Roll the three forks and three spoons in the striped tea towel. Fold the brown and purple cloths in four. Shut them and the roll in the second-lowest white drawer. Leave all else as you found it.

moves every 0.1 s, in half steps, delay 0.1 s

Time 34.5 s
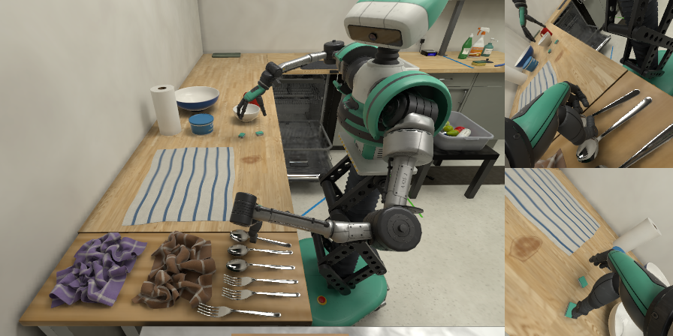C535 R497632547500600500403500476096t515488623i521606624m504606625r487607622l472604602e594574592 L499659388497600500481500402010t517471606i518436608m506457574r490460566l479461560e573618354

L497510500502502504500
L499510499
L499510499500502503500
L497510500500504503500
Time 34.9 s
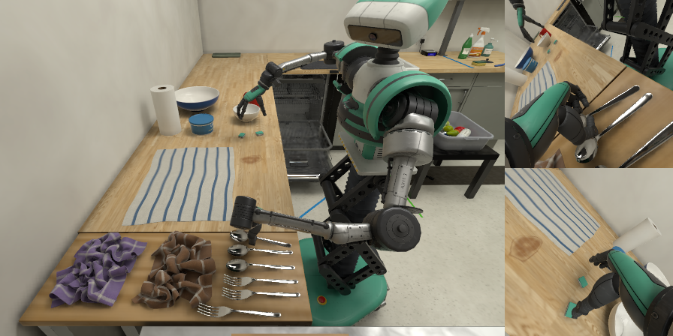C535 R497632547500600500403500476096t515488623i521606624m504606625r487607622l472604602e594574592 L498661388495600501480500402010t517471606i518436608m506457574r490460566l479461560e573618355

L496512502
L496512499500502503500
L497510500500502503500
hold
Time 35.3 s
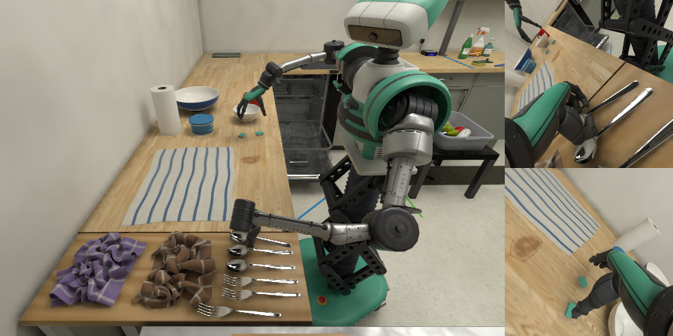C535 R496632547500600500403500476096t515488623i521606624m504606625r487607622l472604602e594574592 L497664388493600501478500402010t517471606i518436608m506457574r490460566l479461560e573619355

L500500500
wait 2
Lt500497500i500504500
Lt500495500i500505500
Li500505500
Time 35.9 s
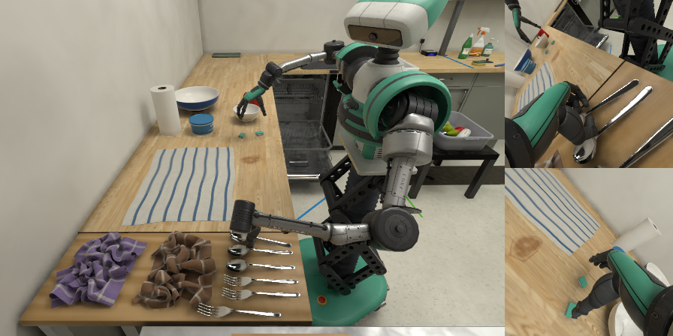C535 R497632547500600500403500476096t515488623i521606624m504606625r487607622l472604602e594574592 L497664388493600501478500403009t517471606i518436608m506457574r490460566l479461560e573619356

Li501505500
Li501505500
Lt501498500i501506500
Lt500498500i500505500
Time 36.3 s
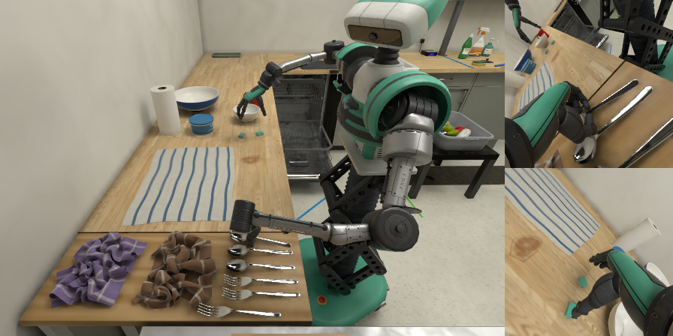C535 R497632547500600500403500476096t515488623i521606624m504606625r487607622l472604602e594574592 L497664388493600501478500403001t517466606i519443608m506457574r490460566l479461560e573619356

Lt500497500i500505499
Lt500497500
Lt500496500
Lt500499499l500500499
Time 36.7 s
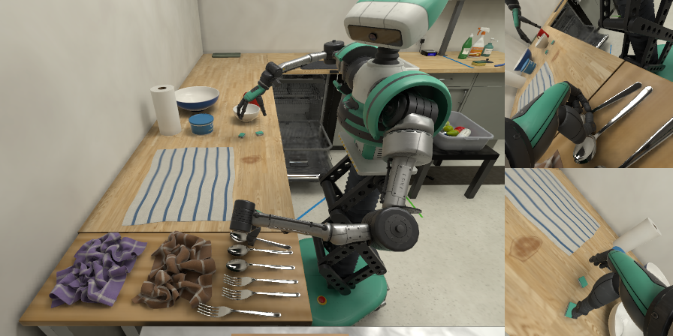C535 R497632547500600500403500476096t515488623i521606624m504606625r487607622l472604602e594574592 L497664388493600501478500403000t517464607i519448608m506457574r490460566l479461560e573619356

Lt501498497i501504497m500500497r500500497l501500497
hold
Lt501496498i501505498m500500497r500500497
Lm500500497r500500497l501500497
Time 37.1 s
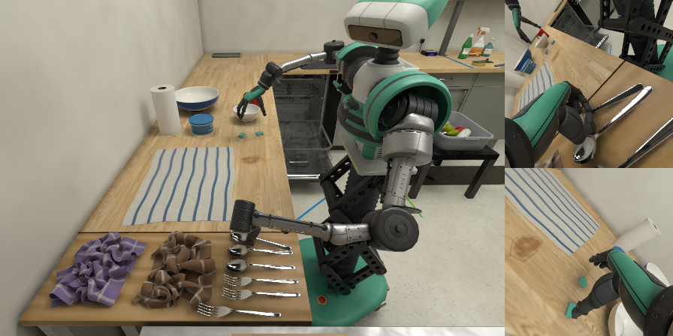C535 R497632547500600500403500476096t515488623i521606624m504606625r487607622l472604602e594574592 L497664388493600501478500403000t518464606i519448607m506457572r490460564l479461558e573619356

Lm500500497
Lm500500497r500500497
L500498500m500500497r500499497l500499498
L500492500
